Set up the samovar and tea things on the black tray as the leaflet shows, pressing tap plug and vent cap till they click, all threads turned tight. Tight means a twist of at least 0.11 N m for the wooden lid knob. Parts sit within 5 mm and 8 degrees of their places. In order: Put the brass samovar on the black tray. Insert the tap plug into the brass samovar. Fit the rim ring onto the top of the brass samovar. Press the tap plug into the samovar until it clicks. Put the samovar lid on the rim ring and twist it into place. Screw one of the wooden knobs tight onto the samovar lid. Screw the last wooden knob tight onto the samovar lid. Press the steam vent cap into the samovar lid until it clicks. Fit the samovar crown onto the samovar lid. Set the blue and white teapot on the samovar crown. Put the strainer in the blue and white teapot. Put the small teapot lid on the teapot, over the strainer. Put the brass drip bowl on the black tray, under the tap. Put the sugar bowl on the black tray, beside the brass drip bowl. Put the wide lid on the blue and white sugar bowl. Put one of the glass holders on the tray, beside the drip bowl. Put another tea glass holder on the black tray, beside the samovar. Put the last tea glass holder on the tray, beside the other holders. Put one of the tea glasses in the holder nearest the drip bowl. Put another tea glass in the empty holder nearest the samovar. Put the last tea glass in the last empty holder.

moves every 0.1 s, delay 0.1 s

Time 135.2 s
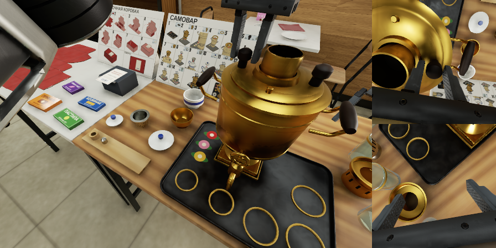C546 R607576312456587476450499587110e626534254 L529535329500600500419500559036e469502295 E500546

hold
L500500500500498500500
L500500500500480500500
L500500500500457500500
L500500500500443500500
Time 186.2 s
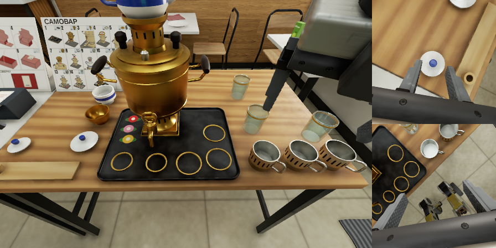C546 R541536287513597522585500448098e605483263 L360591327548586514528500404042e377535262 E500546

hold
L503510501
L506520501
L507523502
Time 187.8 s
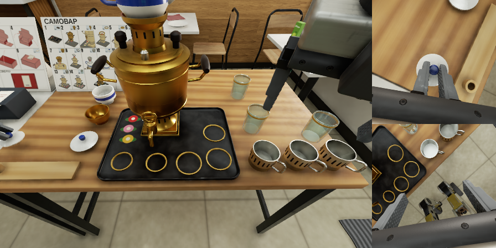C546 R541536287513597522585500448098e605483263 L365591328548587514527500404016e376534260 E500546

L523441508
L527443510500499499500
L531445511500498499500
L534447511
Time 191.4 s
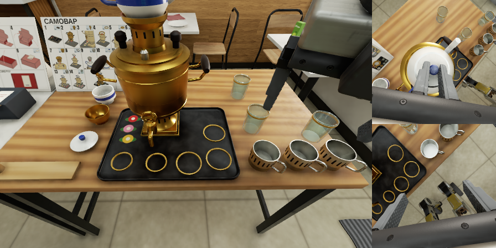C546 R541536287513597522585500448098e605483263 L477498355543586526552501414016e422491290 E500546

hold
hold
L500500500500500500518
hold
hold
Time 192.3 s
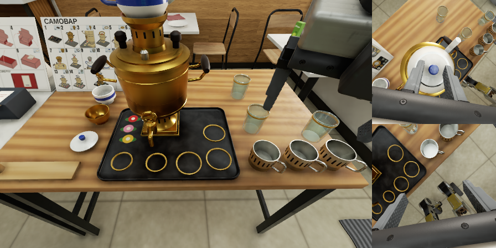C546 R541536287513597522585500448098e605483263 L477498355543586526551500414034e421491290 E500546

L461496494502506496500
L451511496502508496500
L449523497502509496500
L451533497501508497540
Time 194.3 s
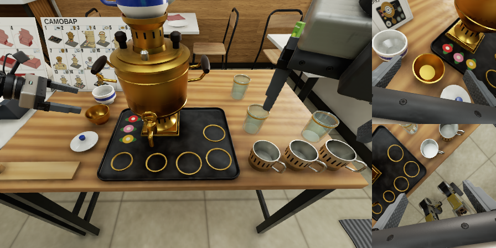C546 R541536287513597522585500448098e605483263 L412583354571558540550499413110e378540261 E500546

L503510503
hold
hold
hold
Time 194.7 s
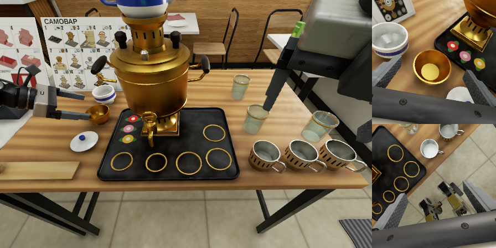C546 R541536287513597522585500448098e605483263 L413589356571557542551500414110e379543262 E500546

L506510503
L512519505
L514523507499500500500
L512520507
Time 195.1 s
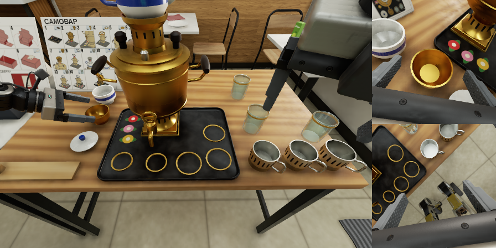C546 R541536287513597522585500448098e605483263 L417594357571557542551500414110e380545264 E500546

L509516505
L506511504500500501461
L503505502
L502502501
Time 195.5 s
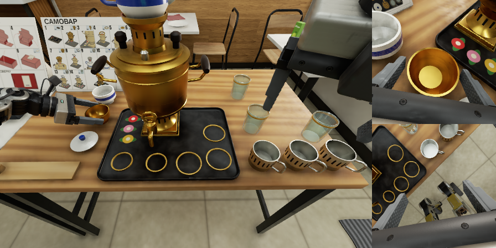C546 R541536287513597522585500448098e605483263 L420600360570558541551500414083e383549267 E500546

L500501500
L500499500
L501488498
L504475496500501500500e492484493
L513469487501504500500
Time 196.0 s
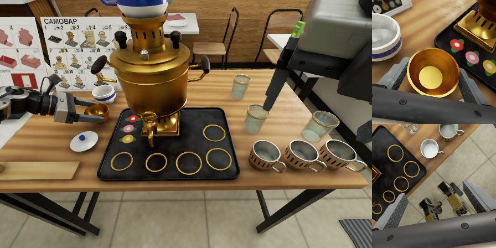C546 R541536287513597522585500448098e605483262 L421597359570558541551500414082e382548267 E500546

L524474475500508499500
L536486463500510499500
L544496456500511500500
L549504453500510500500
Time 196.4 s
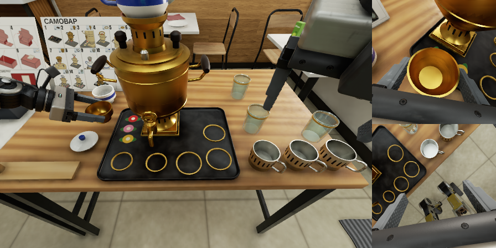C546 R541536287513597522585500448098e605483263 L432588347575558534541500409082e378542261 E500546

L549507455500508499500
L547507459500506499500
L546507462499505500500
L546507466
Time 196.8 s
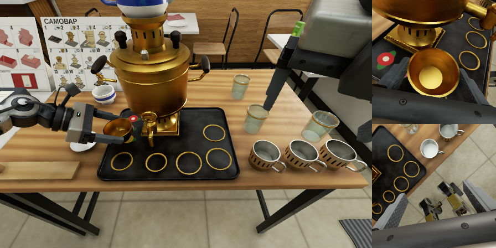C546 R541536287513597522585500448098e605483263 L453591329578557526531500405082e375541255 E500546

L545507470500502500500
L540506476500502499500e505503511
L535506481e507502515
L531506485500501500500
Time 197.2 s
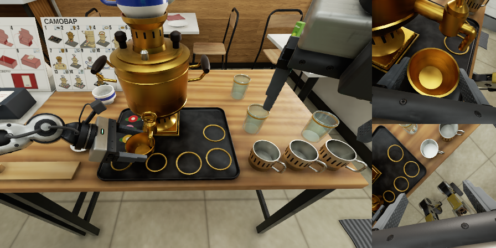C546 R541536287513597522585500448098e605483263 L471594317579557523528500404082e376542257 E500546

L526505487
L516503492
hold
hold
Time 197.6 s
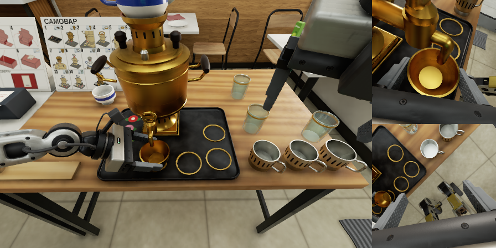C546 R541536287513597522585500448098e605483263 L480596313579557523528500404082e379543263 E500546

hold
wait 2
L499501501
hold
hold
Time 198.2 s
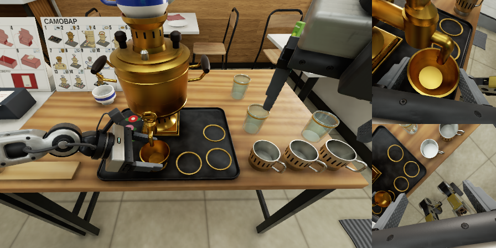C546 R541536287513597522585500448098e605483263 L480596313579558522528500404082e379543263 E500546

hold
L499502499
L499505497
L499507498
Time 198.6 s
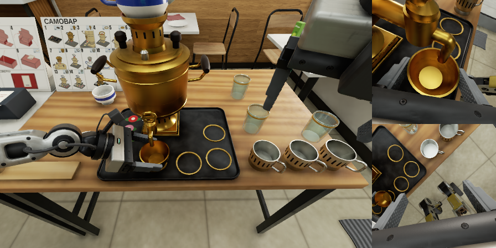C546 R541536287513597522585500448098e605483263 L480597313579558522528500404082e379543263 E500546

L500506499
hold
L500501500500500501522
hold
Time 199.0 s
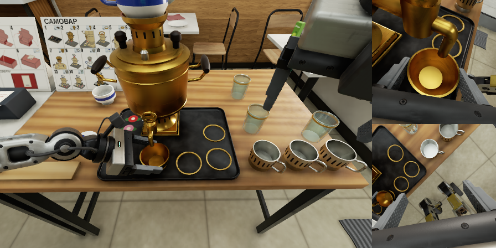C546 R541536287513597522585500448098e605483263 L479599312579558523528500404083e379544263 E500546

L500500500500500500500
hold
L498499500
L492491499500499500500
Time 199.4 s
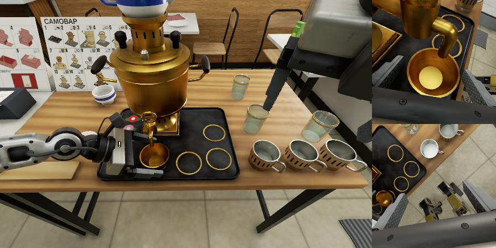C546 R541536287513597522585500448098e605483263 L479599312578558523528500404104e379544263 E500546

L484482499500498501500
L475476503499496502500
L468475508499494503500
L458478519498490505500
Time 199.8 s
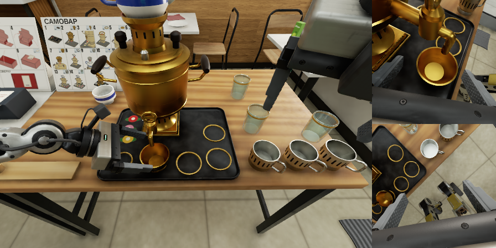C546 R541536287513597522585500448098e605483263 L471591313576560526532500405104e376540257 E500546

L451482529497487506506
L448486539497485506500
L450490546497485506500
L454493551497485504500
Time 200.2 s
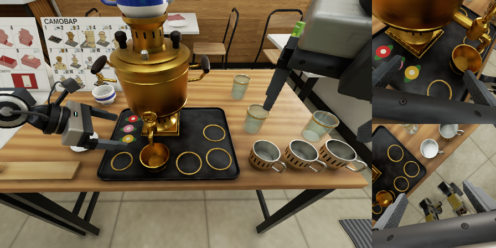C546 R541536287513597522585500448098e605483263 L451584326565567537550500413110e372534249 E500546

L457494553498486503500e505498517
L459495555499486502500e507498521
L461496556500486502500
L462499557499486502500
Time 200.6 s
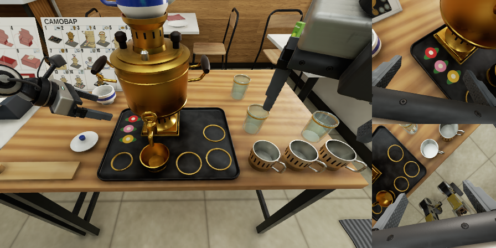C546 R541536287513597522585500448098e605483263 L432582349554570547566499425110e374534256 E500546

L463500558499485502500
L465503558499484502500
L467506556498484503500
L477511544498487503500
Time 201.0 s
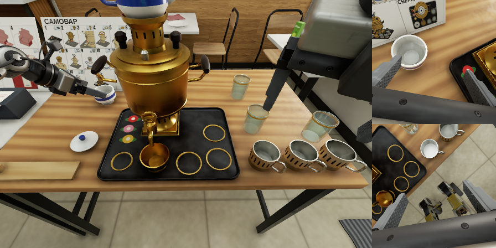C546 R541536287513597522585500448098e605483263 L417582373541572555581499441110e381535270 E500546

L488514529499490502500
L495510515500494501500
hold
L500501501
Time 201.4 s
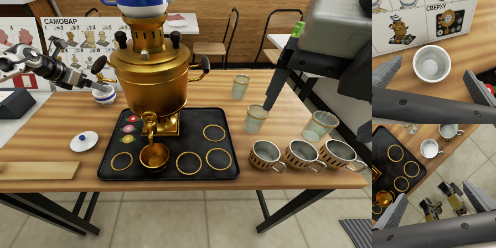C546 R541536287513597522585500448098e605483263 L412586384533574558587500451110e390537280 E500546

hold
L501503501
L503512505
L506521509
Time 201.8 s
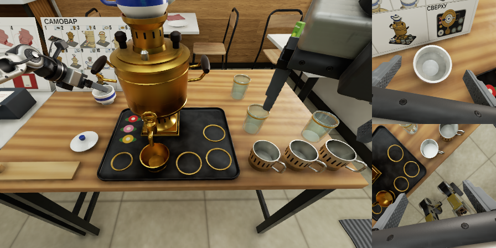C546 R541536287513597522585500448098e605483263 L412587384533574559587500451110e390537280 E500546

L506525510499500501500
L505523510
L504518508
L503513505501500500462
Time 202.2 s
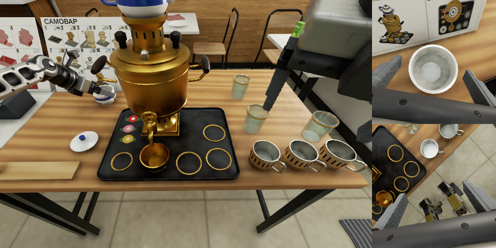C546 R541536287513597522585500448098e605483263 L414597389532575558587500451110e396542285 E500546

L502506503
hold
hold
L500498500
L501488498500503500500
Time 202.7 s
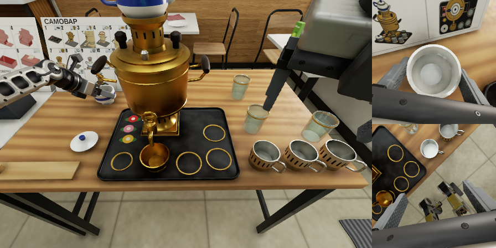C546 R541536287513597522585500448098e605483263 L415599390532574559587501451083e398544287 E500546

L503476493500507500500
L509468479500512500500
L515468464500517500500e472483477
L520475451500520500500
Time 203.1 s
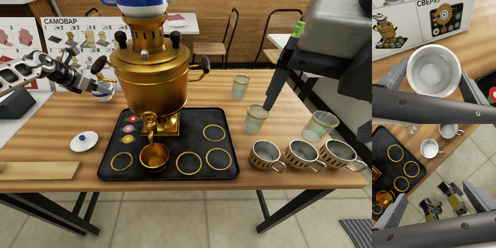C546 R541536287513597522585500448098e605483263 L417591386537575555582501443083e394540284 E500546

L523482443499520499500
L525489440499518499500
L525492439500517499500
L527497439500517499500
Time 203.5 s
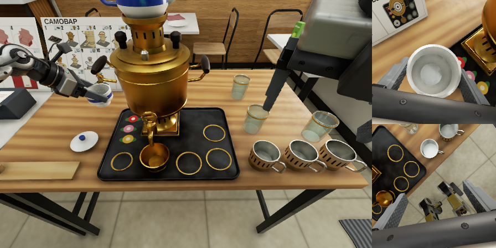C546 R541536287513597522585500448098e605483263 L426583363551575543564501423083e382536270 E500546

L528500439499517500500
L530503440499520500500
L531506441499523499500
L533512444499526499500
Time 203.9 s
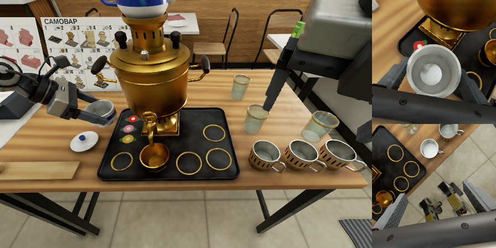C546 R541536287513597522585500448098e605483263 L438582338560575529542501409082e375535257 E500546

L532517448499526500500e499503497
L527517460500522500500e501501503
L519514473500515499500e503503506
L510508486499508499500
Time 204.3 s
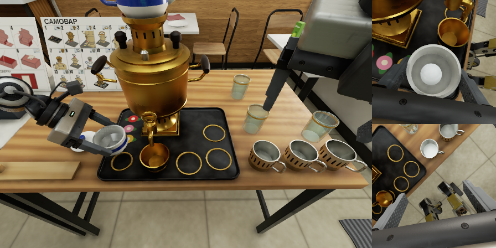C546 R541536287513597522585500448098e605483263 L450588317566575506508500400082e374536254 E500546

hold
L501500500500500500500
hold
L500500500
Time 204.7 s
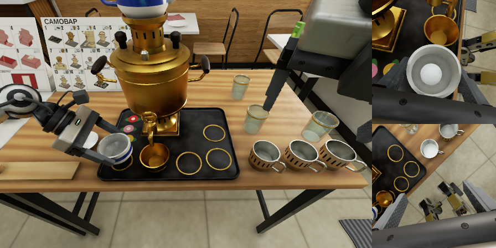C546 R541536287513597522585500448098e605483263 L453591313567574501501500400082e375537255 E500546

L499501500
L499507499
L498514499
L498515499501500500500
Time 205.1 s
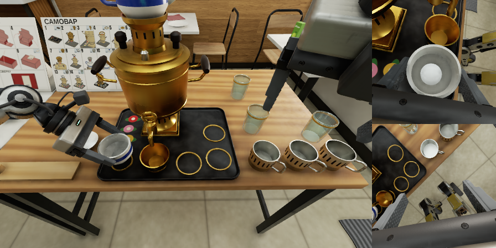C546 R541536287513597522585500448098e605483263 L453592313567574501502500400082e375537255 E500546

L499512499
L500509499
L500507500
hold
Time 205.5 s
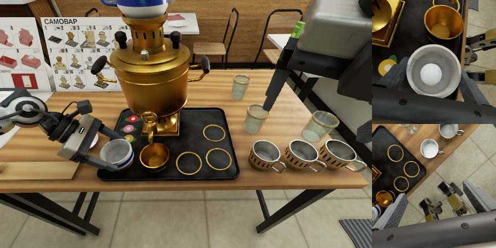C546 R541536287513597522585500448098e605483263 L453597313567574502502501400082e375538255 E500546

L500501500500499500522
hold
hold
hold
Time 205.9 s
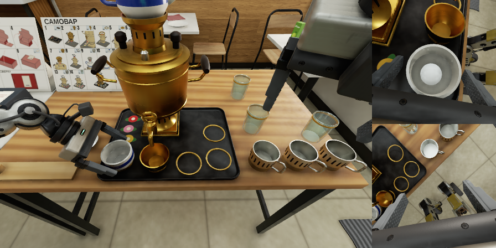C546 R541536287513597522585500448098e605483263 L453598313567574502503500400104e375539255 E500546

L499498501500500501500
L493489501500500502500
L487480502500500504460
L478474506500500506460
